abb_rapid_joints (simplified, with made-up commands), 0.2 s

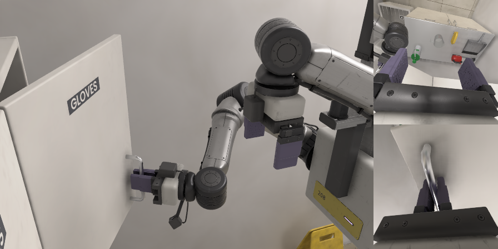R joints 128 -2 -125 76 -132 87 -73, 683 -25 1540, 87 -50 0, 50 87 0, 10. L joints 156 9 -145 48 -23 115 -160, 482 191 1718, 0 0 -100, 0 100 0, 94. Torso joints 537. Base. Camera 779 637 2029, -28 -84 -46, -95 32 -1
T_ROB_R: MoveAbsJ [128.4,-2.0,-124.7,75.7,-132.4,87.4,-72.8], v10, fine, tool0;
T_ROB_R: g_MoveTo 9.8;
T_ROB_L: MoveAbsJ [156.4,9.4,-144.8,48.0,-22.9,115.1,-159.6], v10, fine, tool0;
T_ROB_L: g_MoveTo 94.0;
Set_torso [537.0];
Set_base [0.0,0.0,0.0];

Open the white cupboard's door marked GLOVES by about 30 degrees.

T_ROB_R: MoveAbsJ [128.4,-2.0,-124.7,75.9,-132.3,87.6,-72.6], v10, fine, tool0;
T_ROB_R: g_MoveTo 30.8;
T_ROB_L: MoveAbsJ [156.5,9.4,-144.8,48.1,-22.9,115.1,-159.6], v10, fine, tool0;
Set_base [-0.1,0.0,0.0];
